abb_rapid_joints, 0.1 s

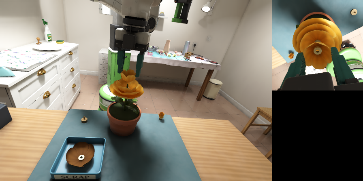R joints 80 107 -91 109 105 -83 67, 766 -282 260, 0 0 -100, -64 -77 0, 50. Torso joints 404. Camera 1136 -459 410, -76 44 -47, 43 89 14
MoveAbsJ [80.2,106.6,-91.2,108.7,105.5,-83.5,67.3], vmax, fine, tool0;
g_MoveTo 50.3;
Set_torso [404.2];

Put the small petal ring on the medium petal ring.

MoveAbsJ [80.2,106.4,-91.3,108.8,105.3,-83.4,67.3], vmax, fine, tool0;
g_MoveTo 47.1;
